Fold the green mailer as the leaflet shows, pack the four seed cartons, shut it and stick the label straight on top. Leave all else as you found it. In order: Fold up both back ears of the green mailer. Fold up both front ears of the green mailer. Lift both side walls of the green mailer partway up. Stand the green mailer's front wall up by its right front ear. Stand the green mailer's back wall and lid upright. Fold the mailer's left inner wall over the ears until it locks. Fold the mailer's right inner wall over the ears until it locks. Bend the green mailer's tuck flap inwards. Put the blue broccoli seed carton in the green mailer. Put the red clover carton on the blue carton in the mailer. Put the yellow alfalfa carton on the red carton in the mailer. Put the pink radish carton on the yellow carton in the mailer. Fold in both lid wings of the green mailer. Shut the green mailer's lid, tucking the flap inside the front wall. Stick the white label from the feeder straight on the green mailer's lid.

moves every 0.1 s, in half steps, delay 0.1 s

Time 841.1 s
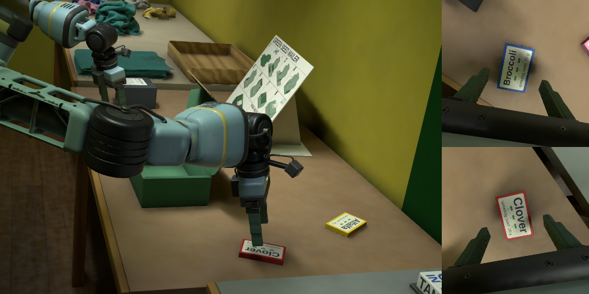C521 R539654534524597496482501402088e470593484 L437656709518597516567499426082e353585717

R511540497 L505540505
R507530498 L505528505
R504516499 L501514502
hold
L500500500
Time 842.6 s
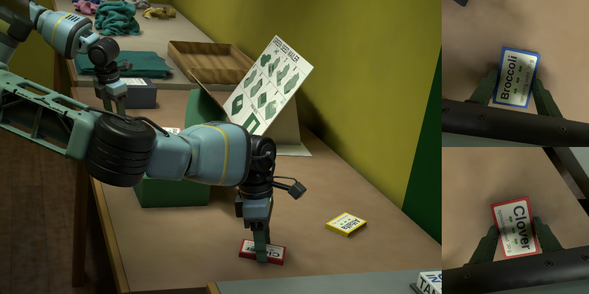C521 R541661534524597496482500402056e470596486 L438662710518597516567499426057e355587717

R500480500 L501416496
R498482500 L503400488500502500500e491474502
R500480500 L514408458500506500500
R502480500 L528428426500508500500
R500476500 L538460402500512500500
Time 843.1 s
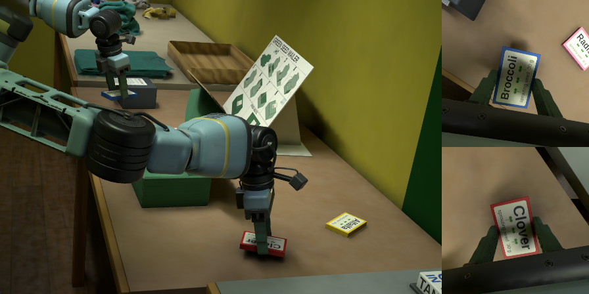C521 R541656534524597496482501402056e470594486 L441640701520597515564499423057e357582717

R498472501e501480494 L543484391500514500500
R498468501 L544496387500512502500e588502492
R498466501 L544496387500512500500e596500484
R498464500 L544496385500514500500e600502477
R498466500 L542498385500514500500e602504469
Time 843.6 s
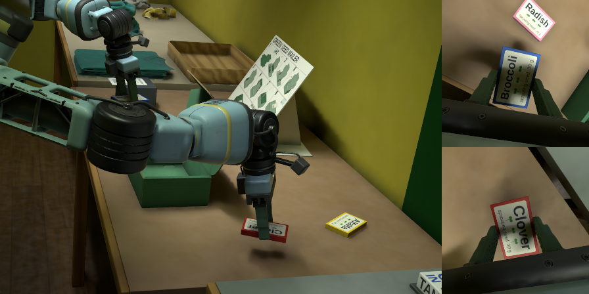C521 R540647534524597496482501402056e470589484 L452637671521597513554500416057e381583713

R493468504 L544496385498514500500e605504457
R486472507500498500500 L544496387498514500500e600504452
R479474509500496500500 L544496387498514500500e601506440
R475478510500496500500 L544498387500512500500e595502437
R475478510500496500500 L547500388500512500500e592500427
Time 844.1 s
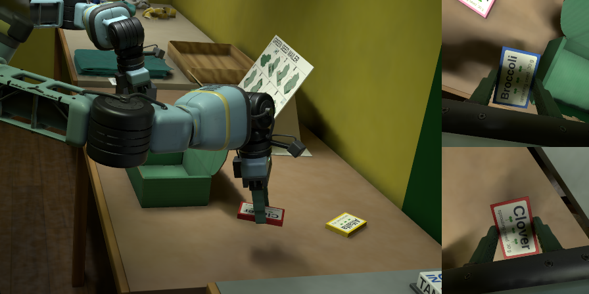C521 R537641536524597497484501401056e470586482 L463636644522597510544499410057e403584703

R475482510500496500500 L549502388500514500500e585502422
R472482512500496500500 L553502389499514498500e578504414
R470488513500496502500 L552506393500514498500e568508414
R468490515500496500500 L551520401500512500500e558512413
R468496515500496500500 L543542414498510500500e546518421
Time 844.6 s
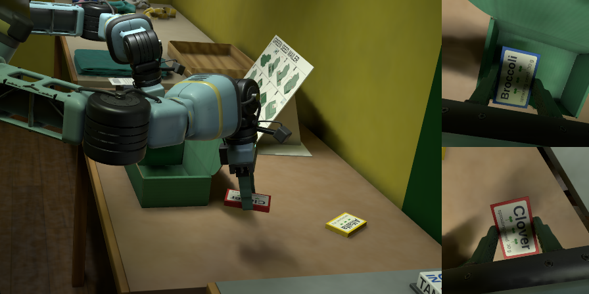C521 R528636539525597497488501401056e469584479 L478638612523597508532500405057e429585676

R466498514500496500500 L527574449499506498500
R465498516500494502500 L510594484
R465496516500494500500 L501590502
R465498516500496500500 L500570502
R466500514500496500500 L500546500
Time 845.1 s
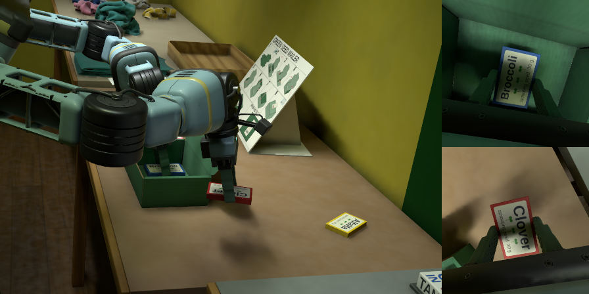C521 R519635544525597498492500400056e468584477 L481659605524597506530499405057e431597669

R466500512500494502500 L500524500500502500514
R466500514 L500512502
R465498516500496500500 L500498502
R465498516500494500500 L500474502
R461498517502494500500 L500446500e505466505
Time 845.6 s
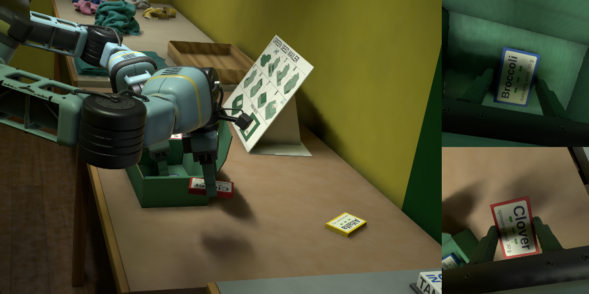C521 R510635547525597499497500400056e468585476 L481660605524597506529499404071e431598669

R436498534502490500500 L500416500e507450506
R413498553500486502500 L497398505e503444511
R416498576500482502500e521496548 L481410535e487452536
R434500595500482500500e528498573 L465436568e466466564
R457502609500484500500e531502594 L453466594e447482584
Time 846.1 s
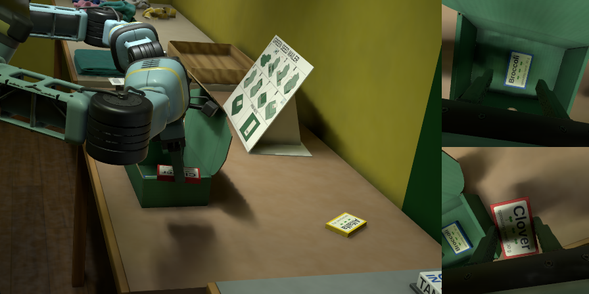C521 R491635564525597503510500401056e471584486 L478638612524597506529499404071e428585677

R474504617500484500500e526504607 L448486605e432492593
R484504619500484500500e519504609 L447498611e420498592
R486504618500484500500e511502610 L451496612e412496586
R485512616502484500500e503506608 L462498614e408496577
R486522608502484499500 L478498616e410494565
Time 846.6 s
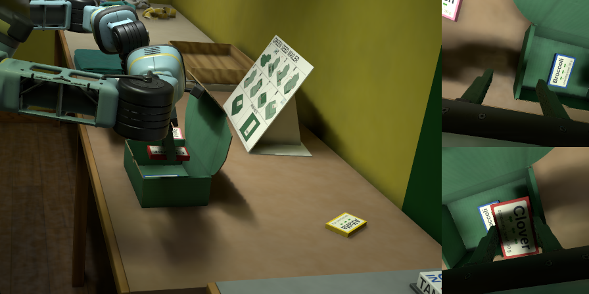C521 R486637596523597506525500403056e476586515 L465636641524597506529499404071e406584701

R492556568 L499500615
R495586530500496500500 L520498606
R501586504 L534496582502498500500
R502568499 L535496560
R500544498 L521498532
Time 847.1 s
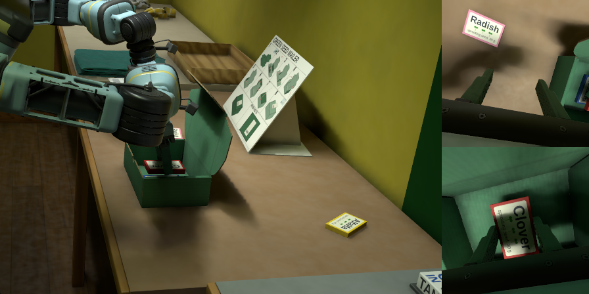C521 R485655605523597507529500404056e473596525 L470635666524597506529499404071e394583708

R498526500500500498515
L500498500
hold
hold
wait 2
R500474500e504480499 L494502507500514500503
